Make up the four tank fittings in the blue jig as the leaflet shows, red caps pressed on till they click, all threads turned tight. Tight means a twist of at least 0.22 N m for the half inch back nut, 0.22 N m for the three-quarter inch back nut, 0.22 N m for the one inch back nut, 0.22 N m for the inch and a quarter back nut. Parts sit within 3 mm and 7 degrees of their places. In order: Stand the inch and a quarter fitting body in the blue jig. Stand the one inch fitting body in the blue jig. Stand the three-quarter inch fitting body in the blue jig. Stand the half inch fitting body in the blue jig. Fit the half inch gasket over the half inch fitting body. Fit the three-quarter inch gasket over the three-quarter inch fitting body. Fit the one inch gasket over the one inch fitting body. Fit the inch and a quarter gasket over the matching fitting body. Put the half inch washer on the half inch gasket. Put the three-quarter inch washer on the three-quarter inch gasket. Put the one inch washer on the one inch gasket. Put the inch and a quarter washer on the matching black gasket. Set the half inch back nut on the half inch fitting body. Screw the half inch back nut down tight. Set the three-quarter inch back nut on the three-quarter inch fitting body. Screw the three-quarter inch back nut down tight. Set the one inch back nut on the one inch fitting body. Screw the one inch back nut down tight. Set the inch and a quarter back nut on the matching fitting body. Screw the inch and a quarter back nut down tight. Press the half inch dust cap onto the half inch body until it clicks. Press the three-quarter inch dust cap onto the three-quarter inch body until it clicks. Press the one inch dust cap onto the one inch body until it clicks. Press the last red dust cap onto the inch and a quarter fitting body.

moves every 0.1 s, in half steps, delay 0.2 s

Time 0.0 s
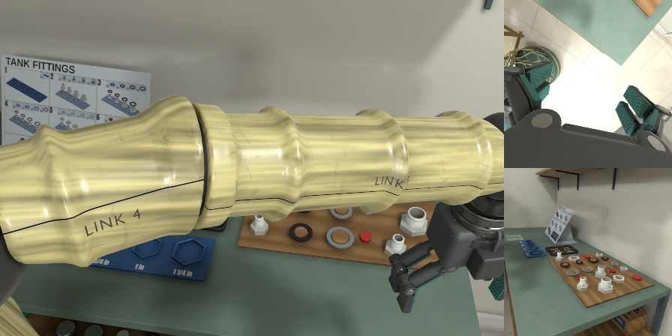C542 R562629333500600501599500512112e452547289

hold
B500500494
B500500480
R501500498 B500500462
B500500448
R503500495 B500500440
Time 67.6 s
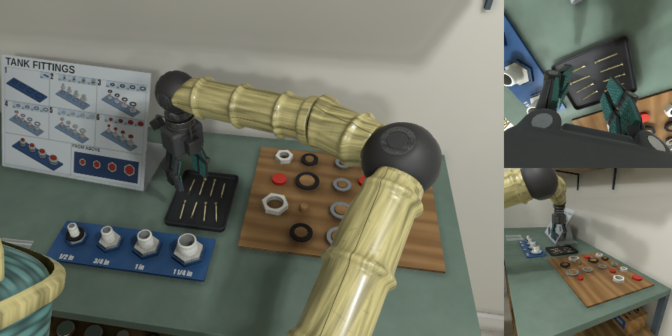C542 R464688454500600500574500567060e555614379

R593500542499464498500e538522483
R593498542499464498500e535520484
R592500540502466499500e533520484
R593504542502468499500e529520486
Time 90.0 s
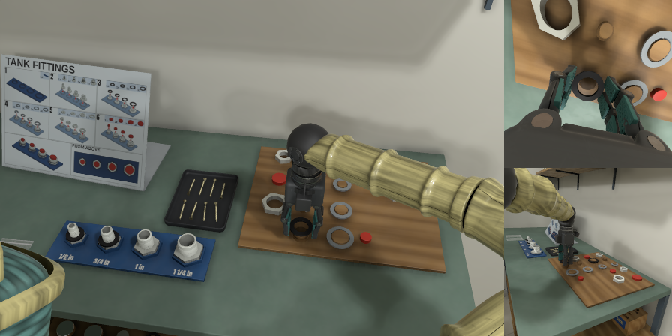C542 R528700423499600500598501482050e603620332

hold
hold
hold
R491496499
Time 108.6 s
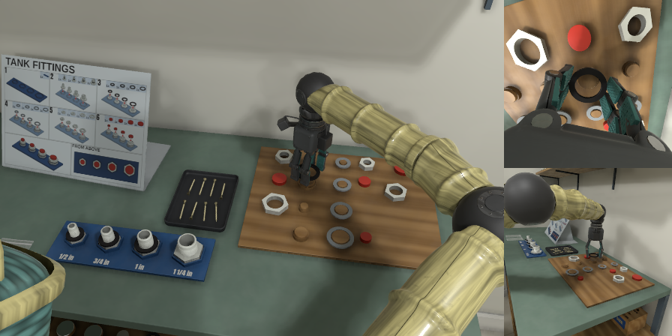C542 R536698466500600500565500576059e587628358

R474490479500510500500
R460490469500516500500
R445490456500522500500
R430490446500528500500e501482491
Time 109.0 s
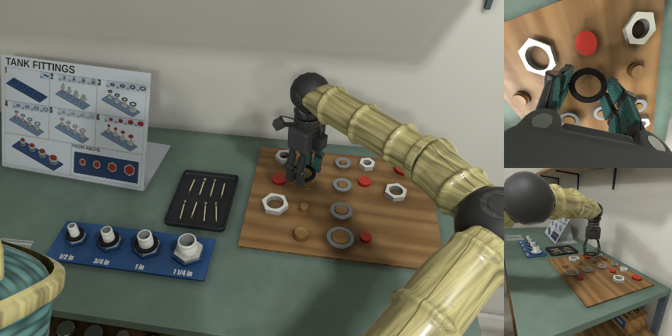C542 R532697463500600500569500573059e588628358

R424488439500532500500e501484491
R422488438500534500500e496480495
R419488437498534501500e491476499
R418488435499532503500e489474499
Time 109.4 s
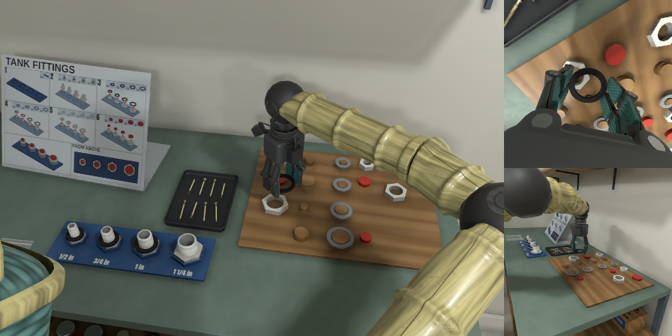C542 R517695451501600501583499556059e588624356

R418488435499532503500e487472500
R419490437498534501500e481472507
R417490438498534501500e476472510
R416492436498534501500e474470511
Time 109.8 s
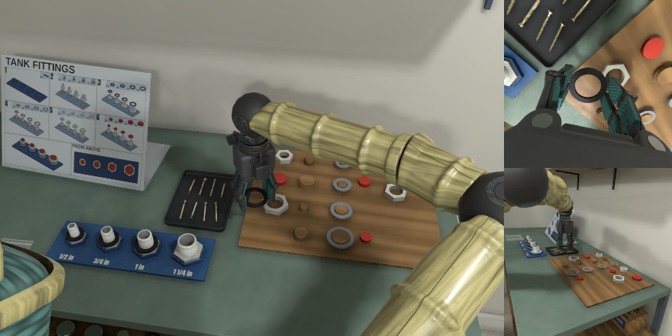C542 R499692437500600500594499534059e586618355

R418492435500534500500e472468512
R419494437501532502500e469470515
R422498440499532503500e467472516
R426500445498530501500e464474519
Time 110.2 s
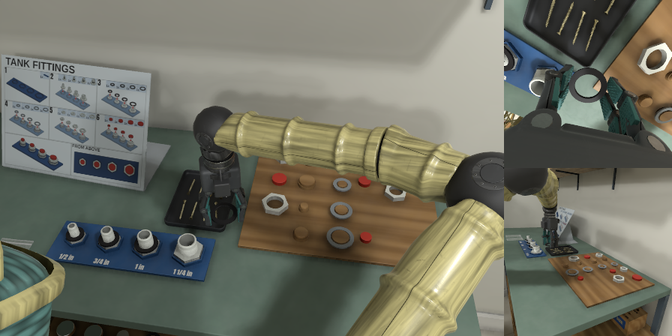C542 R482691424501600501600499508059e580611358

R439504451498524501500
R451506462499518503500
R469508477499512503500
R483508487500508500500
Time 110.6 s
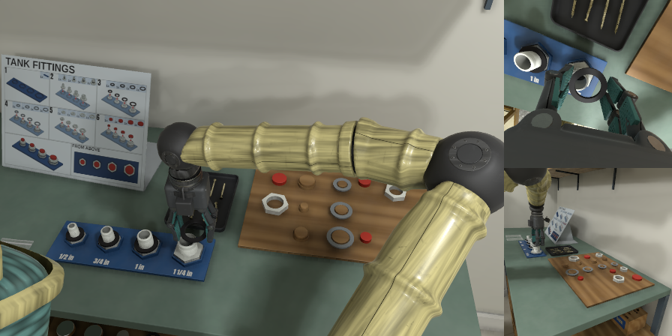C542 R467691413501600500599499488059e572605361

R492506494
hold
hold
hold
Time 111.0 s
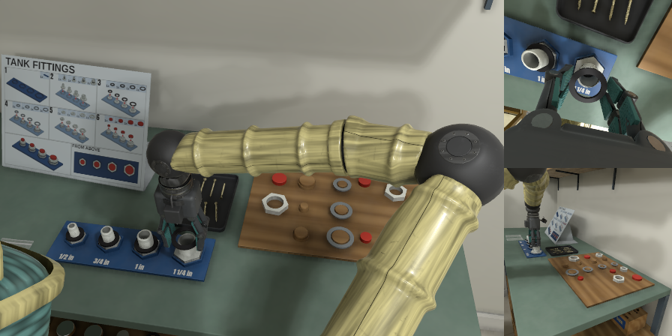C542 R464693410501600500599499483059e569603363

hold
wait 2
R501504502
R500510506
R499512509
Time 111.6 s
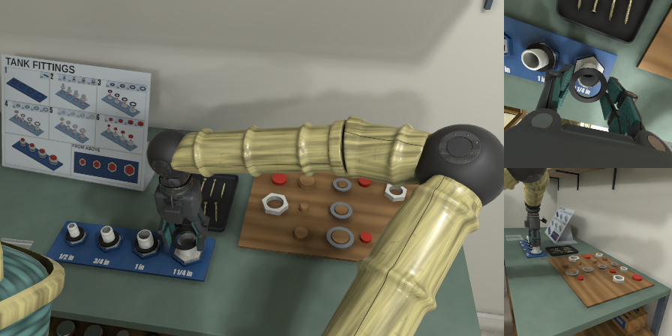C542 R464693410500600500599500483059e569603363

R500510506
hold
R500502500
Re505508502
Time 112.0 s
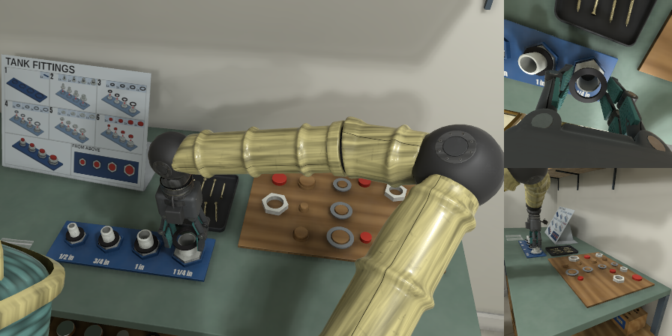C542 R464695411501600500599499483059e569604364

hold
hold
hold
hold
